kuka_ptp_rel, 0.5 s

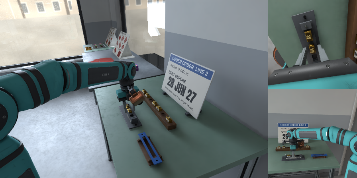R joints -50 -5 111 0 74 133, 407 406 40, 0 0 -100, 99 12 0, 36. Camera 316 -306 524, 15 88 -45, 98 -21 -7

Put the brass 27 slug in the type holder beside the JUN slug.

PTP_REL {A1 -0.23, A2 2.53, A3 -6.48, A4 0.00, A5 3.97, A6 0.23}
